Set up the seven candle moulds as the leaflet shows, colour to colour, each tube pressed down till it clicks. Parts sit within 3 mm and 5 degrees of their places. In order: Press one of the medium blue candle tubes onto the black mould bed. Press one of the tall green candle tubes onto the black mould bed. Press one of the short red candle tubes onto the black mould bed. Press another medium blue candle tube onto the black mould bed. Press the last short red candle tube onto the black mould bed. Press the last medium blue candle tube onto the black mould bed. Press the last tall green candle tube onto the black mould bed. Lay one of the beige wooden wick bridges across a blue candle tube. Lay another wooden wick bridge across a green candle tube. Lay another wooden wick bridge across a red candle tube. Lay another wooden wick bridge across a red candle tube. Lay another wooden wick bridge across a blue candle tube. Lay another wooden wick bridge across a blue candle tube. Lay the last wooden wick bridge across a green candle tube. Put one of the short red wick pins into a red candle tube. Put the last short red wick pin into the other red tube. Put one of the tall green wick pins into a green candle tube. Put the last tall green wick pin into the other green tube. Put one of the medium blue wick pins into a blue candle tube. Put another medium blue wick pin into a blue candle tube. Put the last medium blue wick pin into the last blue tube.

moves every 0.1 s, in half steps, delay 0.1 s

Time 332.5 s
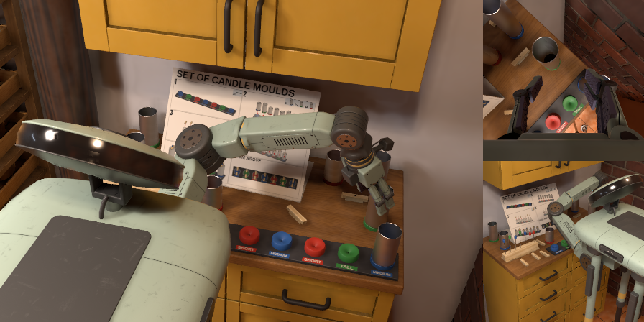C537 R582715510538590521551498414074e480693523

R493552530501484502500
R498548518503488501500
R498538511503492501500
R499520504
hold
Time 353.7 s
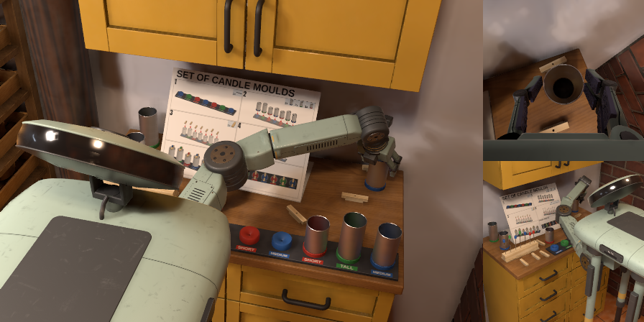C537 R601732567531582548584500446074e495703520

hold
R500500500500500500466
hold
hold
hold
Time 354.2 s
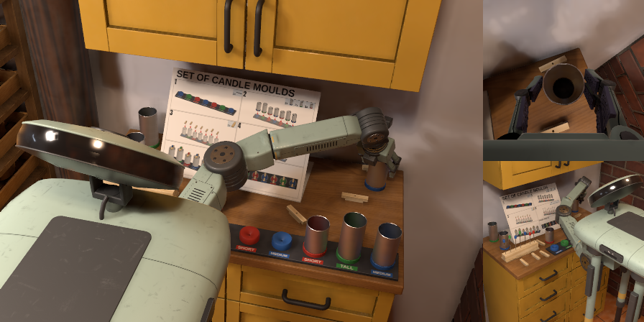C537 R601733567531582548584500446065e495703520

hold
hold
hold
hold
hold
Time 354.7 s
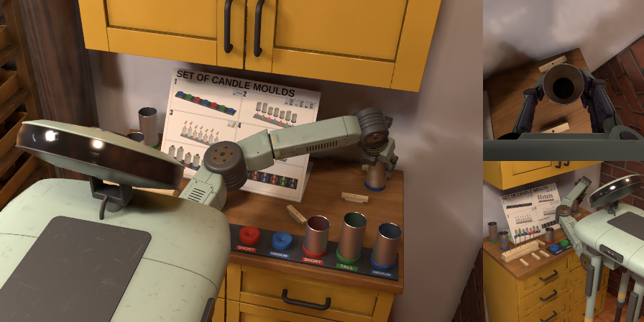C537 R601733567531582548584500446053e495703520

hold
R497482499
R494462496502500499500
R483450487
R466448476504498499500e463478508
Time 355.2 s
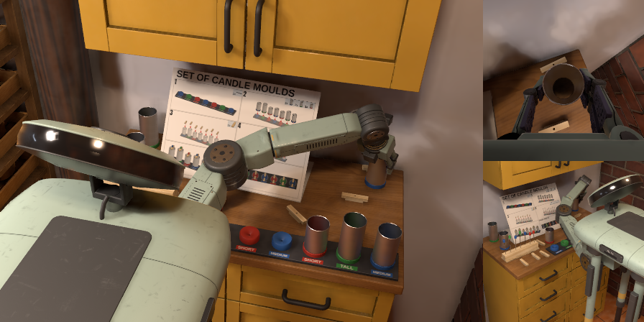C537 R600728566531581549584500446053e494700520

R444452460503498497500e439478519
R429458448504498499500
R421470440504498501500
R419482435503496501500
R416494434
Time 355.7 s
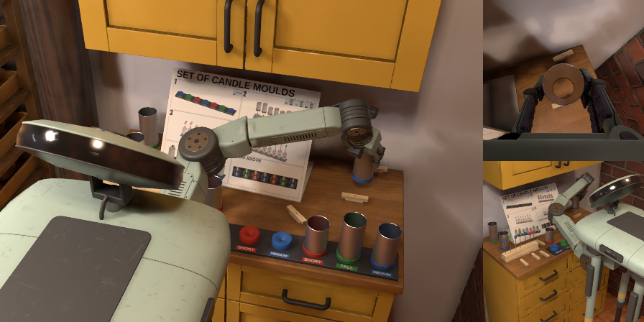C537 R585718555532579553585501447053e479695524

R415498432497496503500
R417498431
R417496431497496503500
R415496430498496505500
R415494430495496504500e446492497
